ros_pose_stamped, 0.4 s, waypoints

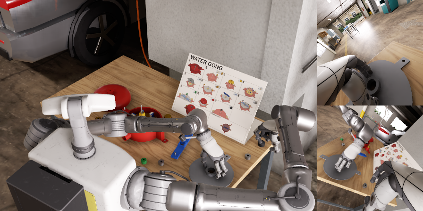R 613 -401 174, 0 1 -100, 39 92 1, 24, tips 15 23 122, 17 78 124, 7 47 80, -11 44 72. L 528 -217 20, 0 0 -100, 27 96 0, 65, tips 12 -11 134, 26 -91 135, 7 -92 136, -11 -43 72. Base. Camera -535 -661 1273, 66 43 -62, 52 -85 -3
right_pose: {position: {x: 0.6134, y: -0.4011, z: 0.1736}, orientation: {x: -0.199, y: -0.980, z: -0.003, w: 0.001}}
right_gripper: {position: 0.0238}
right_thumb: {thumb_x: 0.0151, thumb_y: 0.0225, thumb_z: 0.1218}
right_index: {index_x: 0.0172, index_y: 0.0782, index_z: 0.1236}
right_middle: {middle_x: 0.0069, middle_y: 0.0468, middle_z: 0.0802}
right_ring: {ring_x: -0.0107, ring_y: 0.0439, ring_z: 0.0715}
left_pose: {position: {x: 0.5280, y: -0.2168, z: 0.0201}, orientation: {x: 0.135, y: 0.991, z: -0.002, w: 0.001}}
left_gripper: {position: 0.0648}
left_thumb: {thumb_x: 0.0120, thumb_y: -0.0106, thumb_z: 0.1339}
left_index: {index_x: 0.0257, index_y: -0.0915, index_z: 0.1354}
left_middle: {middle_x: 0.0066, middle_y: -0.0916, middle_z: 0.1355}
left_ring: {ring_x: -0.0110, ring_y: -0.0434, ring_z: 0.0716}
base: {forward: 0.0000, left: 0.0000, turn_left: 0.000}

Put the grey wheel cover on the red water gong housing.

right_pose: {position: {x: 0.6134, y: -0.4009, z: 0.1737}, orientation: {x: -0.199, y: -0.980, z: -0.003, w: 0.001}}
right_thumb: {thumb_x: 0.0144, thumb_y: 0.0225, thumb_z: 0.1217}
right_index: {index_x: 0.0172, index_y: 0.0784, index_z: 0.1236}
right_middle: {middle_x: 0.0069, middle_y: 0.0468, middle_z: 0.0803}
right_ring: {ring_x: -0.0107, ring_y: 0.0439, ring_z: 0.0716}
left_pose: {position: {x: 0.5281, y: -0.2163, z: 0.0194}, orientation: {x: 0.134, y: 0.991, z: -0.002, w: 0.001}}
left_gripper: {position: 0.0548}
left_thumb: {thumb_x: 0.0130, thumb_y: -0.0156, thumb_z: 0.1339}
left_index: {index_x: 0.0257, index_y: -0.0865, index_z: 0.1354}
left_middle: {middle_x: 0.0066, middle_y: -0.0868, middle_z: 0.1355}
left_ring: {ring_x: -0.0104, ring_y: -0.0434, ring_z: 0.0719}
base: {forward: 0.0002, left: 0.0000, turn_left: 0.000}
